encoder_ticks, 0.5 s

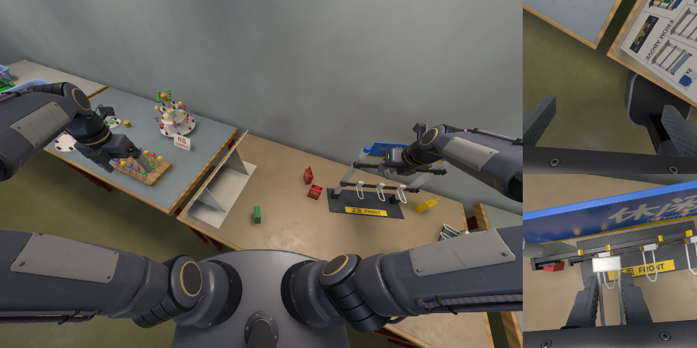R joints 50 6 21 103 -17 43 -12, 423 -448 330, 34 -5 -94, -19 -98 -1, 23. L joints 18 3 -2 93 -19 78 -17, 371 411 401, 0 0 -100, 0 -100 0, 110. Torso joints 566. Base. Head 0 54. Camera 45 0 830, 58 0 -81, 0 -100 0
2614,2120,2293,3225,1854,2533,1915,23,2253,2085,2025,3104,1831,2931,1855,110,566,0,0,2048,2049,2667

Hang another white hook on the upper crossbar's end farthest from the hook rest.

2602,2132,2305,3216,1854,2524,1876,17,2253,2085,2025,3104,1831,2931,1855,110,566,0,0,2048,2050,2667
